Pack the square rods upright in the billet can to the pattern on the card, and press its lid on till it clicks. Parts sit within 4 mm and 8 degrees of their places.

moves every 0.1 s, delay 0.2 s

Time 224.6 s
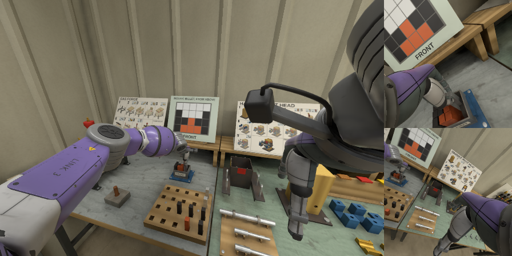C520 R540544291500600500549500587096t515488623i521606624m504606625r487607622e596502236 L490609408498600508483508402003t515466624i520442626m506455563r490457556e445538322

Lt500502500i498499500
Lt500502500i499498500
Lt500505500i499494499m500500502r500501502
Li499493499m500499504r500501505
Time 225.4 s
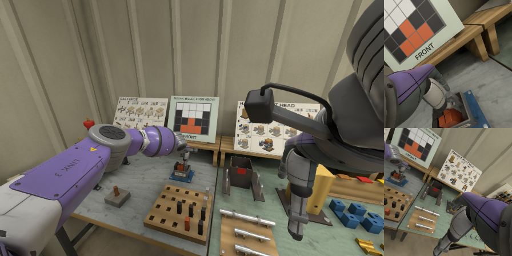C520 R540544291500600500549500587096t515488623i521606624m504606625r487607622e596502236 L491607408498600509483508402014t515473624i515433625m507456569r490459561e445537322

L518487467499501499500e483487497
L523494459498501500500
L525498455498501500500
L525500455499502499500m500500501
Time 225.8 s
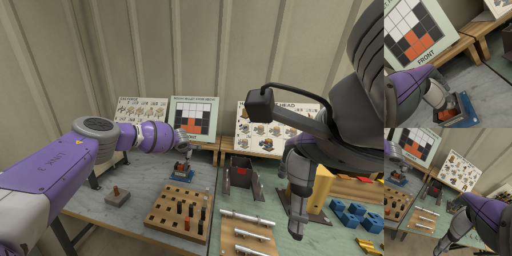C520 R540544291500600500549500587096t515488623i521606624m504606625r487607622e596502236 L497602396499600508482507402013t515473624i515433625m507457573r490460566e439532321

L525500454499502499500
L525501454498502500500
L525501455498501500500
L526502455498501499500
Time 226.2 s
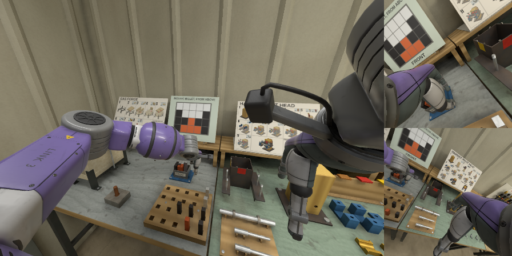C520 R540544291500600500549500587096t515488623i521606624m504606625r487607622e596502236 L508602377500600507480507402013t515473624i515433625m507457574r490460566e438528320

L522505462498501499500e508502502
L516510472498502500500
L508515484
L503518494
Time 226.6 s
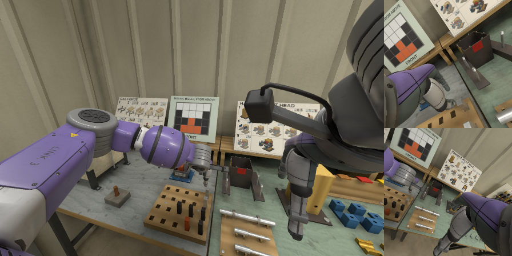C520 R540544291500600500549500587096t515488623i521606624m504606625r487607622e596503236 L517604361501600505478505403013t515473624i515433625m507457574r490460566e441529321

L501516499t500495500i500504500
L500510500
L500505500i500504500
Lt499496500i500504500
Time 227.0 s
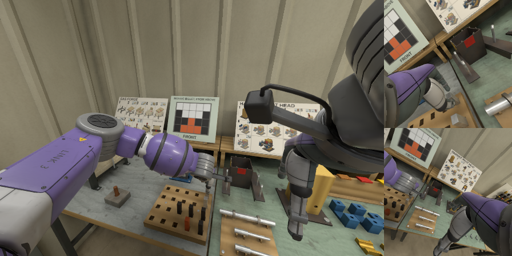C520 R540544291500600500549500587096t515488623i521606624m504606625r487607622e596503236 L517610360500600504478504403009t515470624i515436625m507457574r490460566e443531321

Lt500496500i501504500
Li501505500
Li500503499
Lt502487495i502513495m500500498r500500498
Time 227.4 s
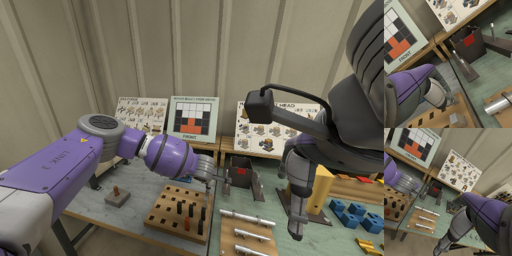C520 R540544291500600500549500587096t515488623i521606624m504606625r487607622e596503236 L517610360500600504478504403004t515467625i516439626m507457574r490460566e443532321

Lt503477490i504522490m500500497r500500497
L500495500t503473488i505525488m500500497
L500486500m500500497r500500497
L501474500i501525488m500500497r500500497
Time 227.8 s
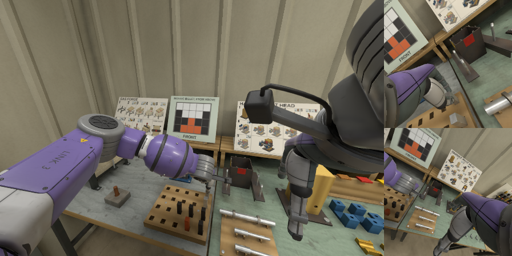C520 R540544291500600500549500587096t515488623i521606624m504606625r487607622e596503236 L517610360500600504478504403001t515465623i519441625m507457572r490460563e443531321

L500465500t504475489m500500497
L497460505m500500497r500500497
L490460515502500501500
L483471527503499502500m500500497r500499497
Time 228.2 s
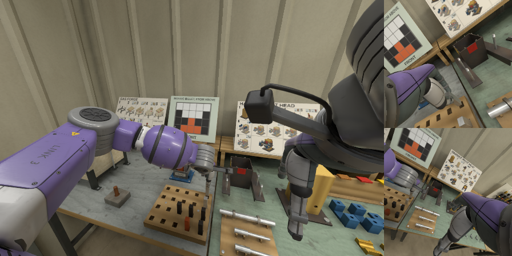C520 R540544291500600500549500587096t515488623i521606624m504606625r487607622e596503236 L517597360501600504477504403001t515465623i517441625m507457568r490459560e441525320

L476484539503499503500e488499497
L473496545503499503500t505475489m500500497r500499498e491505499
L471500547503499503500e493508500
L472500546504499503500
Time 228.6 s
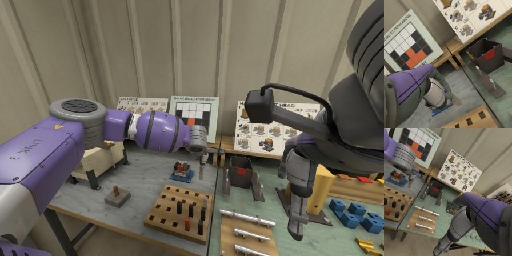C520 R540544291500600500549500587096t515488623i521606624m504606625r487607622e596502236 L508589375497600508478507403001t515465623i517441625m507457565r490458557e436523318

L471500546504499503500m500499499r500499499
L475500541504499503500
L481503531504499503500
L489503519503499502500
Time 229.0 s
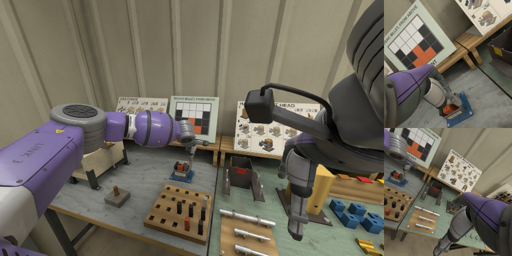C520 R540544291500600500549500587096t515488623i521606624m504606625r487607622e596502236 L496589394493599513479511403001t515465624i517441625m507456563r490457556e436525319

L495501508502499501500
hold
hold
L500514500502499499500
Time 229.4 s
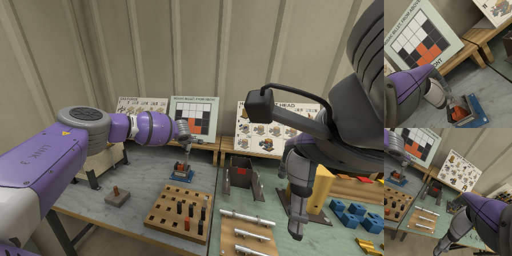C520 R540544291500600500549500587096t515488623i521606624m504606625r487607622e596502236 L493590399491598515480513403001t515465624i517441625m507456563r490457556e437526319

L499529500503499499500
L498537500502499499500
L498533501
L494526501501500500500
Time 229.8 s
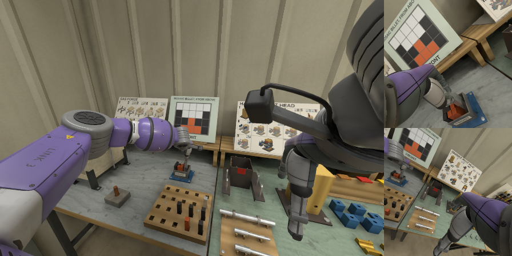C520 R540544291500600500549500587096t515488623i521606624m504606625r487607622e596502236 L493599399491598518481516403001t515465624i517441625m507456563r490457556e438530320

L493519501501500502500
L500511500502499506500
L510507500502499509500
L512503506498499508500
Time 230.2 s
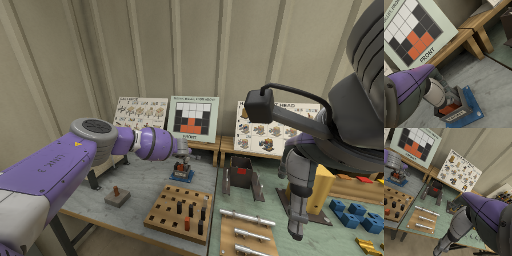C520 R540544291500600500549500587096t515488623i521606624m504606625r487607622e596502236 L491608399488597519482517403001t516465624i517441625m507456563r490457556e440534321

L506502513494500504500t503481493i502519492m500499500
L500501511494500498500t501493498i500507498m500499500
L497501505496500495500t500501500i501500500m500501500
L496501501498500496500i501499500m500501500
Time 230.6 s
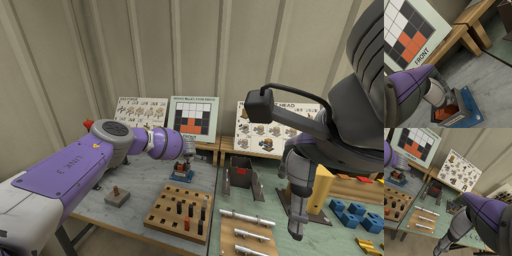C520 R540544291500600500549500587096t515488623i521606624m504606625r487607622e596502236 L494609403483598514481510402002t516465624i516441625m507455563r490457556e448536322

Lt500502500i501499500
L500501500t500502500i500498500
Lt500502500
hold
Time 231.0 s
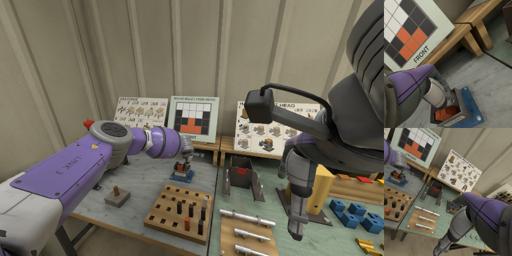C520 R540544291500600500549500587096t515488623i521606624m504606625r487607622e596502236 L493610403486598512481509402006t515468624i517438625m507456563r490457556e447536322

hold
hold
L500490500
L500482497t500502500i500498500
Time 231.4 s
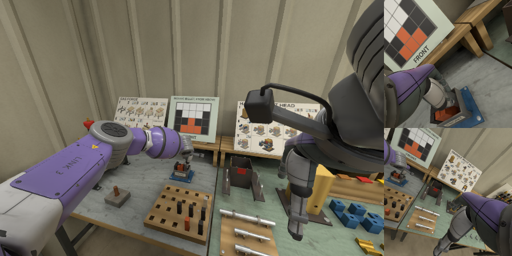C520 R540544291500600500549500587096t515488623i521606624m504606625r487607622e596503236 L493610403486598512481509402007t515469624i517437625m507456563r490457556e447536322

L498479482499501498500
L496485464498501497500t500503500m500500505r500501504e464486493
L494491452498501497500i499499500m500501507r500501505
L494497445498501497500i499499500m500501507r500501506
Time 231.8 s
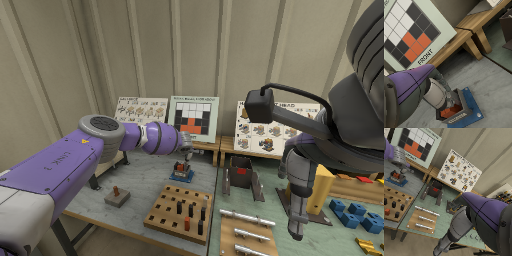C520 R540544291500600500549500587096t515488623i521606624m504606625r487607622e596503236 L492603396488599511481509402010t515471624i517436625m507456564r490458557e439531320

L495500443497501497500i499499500m499500506r500501505
L494501443497501497500t500501501i499499500r500501505
L494501443497501497500
L494500441497501496500m500500502
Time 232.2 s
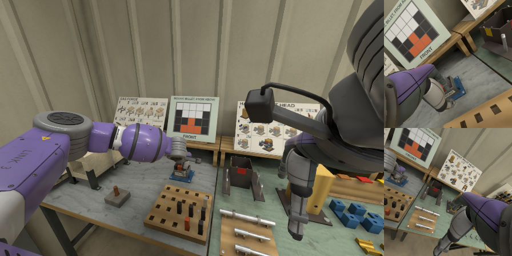C520 R540544291500600500549500587096t515488623i521606624m504606625r487607622e596502236 L490602373493599509480507402012t515472624i515434625m506457572r490459564e424528315

L495501442497501496500e474507487
L495503445498501497500e477508488
L495509457497501497500e483510491
L497514473497501497500
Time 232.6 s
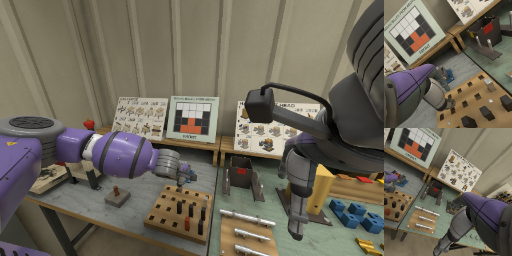C520 R540544291500600500549500587096t515488623i521606624m504606625r487607622e596503236 L488602349498600507478506403013t515473625i515434625m506457574r490459566e413530310

L499518487498501498500
L500518495t500496500i500503500
L500513500t500494500i500505500
L500507501t500494500i500505500
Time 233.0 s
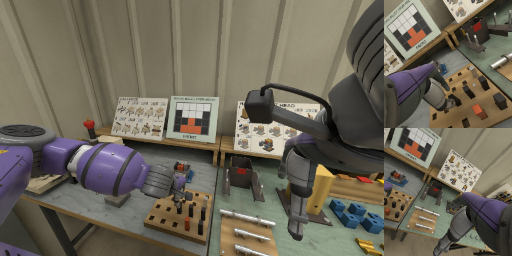C520 R540544291500600500549500587096t515488623i521606624m504606625r487607622e596503236 L488608342501600504477504403012t515472625i515434625m506457574r490459566e411534309

Lt500494500i501505500
Lt500495500i501505500
Lt500498499i500502499
Lt501489496i501511496m500500499r500500499
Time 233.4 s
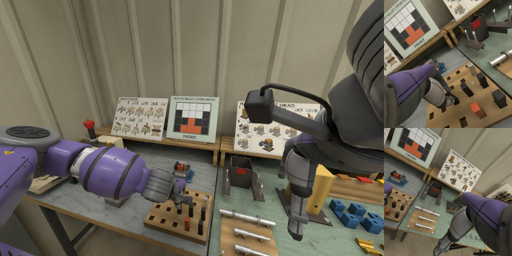C520 R540544291500600500549500587096t515488623i521606624m504606625r487607622e596503236 L488610342501600504477504403003t515466625i516439626m506457574r490459566e411534309

L500499500t502478491i503521491m500500497r500500497
L500490500t503471488i505527488
L500480500t503473488i505526488m500500497r500500497
L500469500i505526488m500500497r500500497
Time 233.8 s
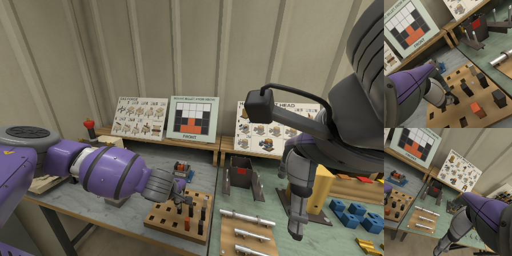C520 R540544291500600500549500587096t515488623i521606624m504606625r487607622e596502236 L488609342501600504477504403001t515465624i516441625m506457572r490459563e411534309

L500462502m500500497
L501459511501500501500m500500497r500500497
L503464523502499502500
L505478537503499503500m500500497r500499497
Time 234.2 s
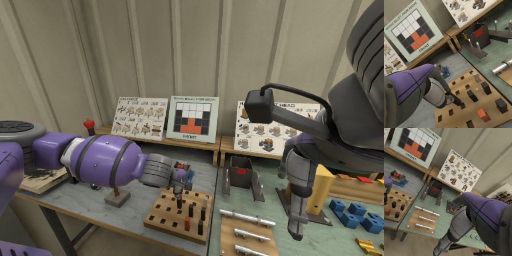C520 R540544291500600500549500587096t515488623i521606624m504606625r487607622e596503236 L488594344501600505477505403001t515464624i516441625m506456569r490459560e408529307

L505491547503499502500
L505498552503500502500m500500497r500499498e518498511
L505500552503499502500e523500513
L506500552503499502500m500499498r500499499
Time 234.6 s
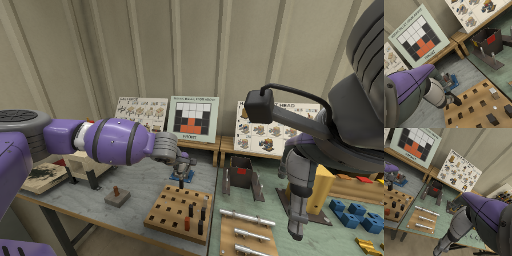C520 R540544291500600500549500587096t515488623i521606624m504606625r487607622e596502236 L489589361498600508478507403001t515464624i516441625m506456566r490458557e415525310

L506500552503499502500
L505500551504500502500
L505501548504499502500
L504503539504499502500
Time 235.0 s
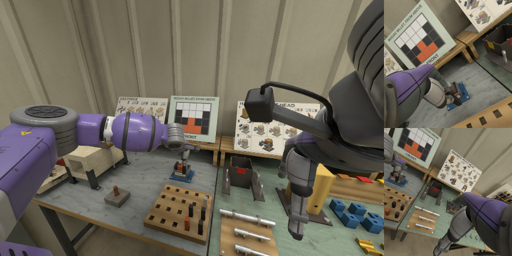C520 R540543291500600500549500587096t515488623i521606624m504606625r487607622e596502236 L492588383494599512479510403001t515464624i516441625m507455564r490457556e426524315

L503504526503499502500
L501503513
hold
L499501500501500500500
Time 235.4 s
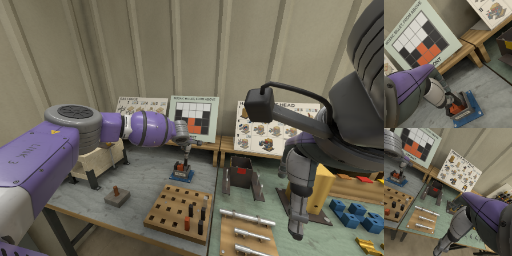C520 R540544291500600500549500587096t515488623i521606624m504606625r487607622e596502236 L493589395492599515480513403001t515464624i516441625m507455564r490457556e434525318

hold
L500500500
L500502500501500500500
L500514500502501500500
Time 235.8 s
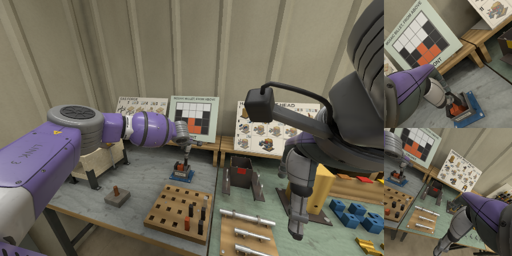C520 R540544291500600500549500587096t515488623i521606624m504606625r487607622e596502236 L493590395492598515480513403001t515464624i516441625m507455564r490457556e434525318

L499528499502501501500
Re500500500 L498535500e502518503
L497532501501500500500t505473489m500500499r500499500
L493526501502500500500
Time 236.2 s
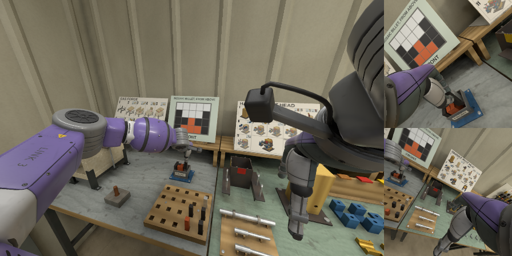C520 R540544291500600500549500587096t515488623i521606624m504606625r487607622e596502236 L492599395491598518479515403001t515464624i516441625m507455564r490457556e435530319

L491519501502500502500
L500511500502500507500
L510507500502499510500
L512504506498499508500
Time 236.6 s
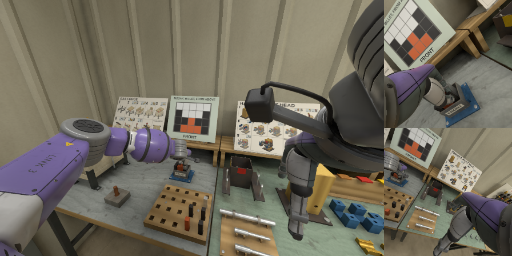C520 R540543291500600500549500587096t515488623i521606624m504606625r487607622e596502236 L490608396487597520478517404001t517464624i516441625m507455563r490456556e436534320

L506503513494500504500t501479492i503520492
L499501512494500498500t500493498i501507498
L496501506495500494500t500501500i500499500
L495501502497500495500i500499500
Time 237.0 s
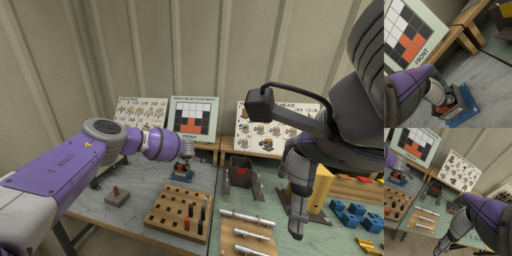C520 R540544291500600500549500587096t515488623i521606624m504606625r487607622e596502236 L493609399481597514478510403002t516464624i516440625m507455563r490456556e444535322

Lt500502500i500499500
Lt500502500i500499500
Lt501504500i500497500
L500500500
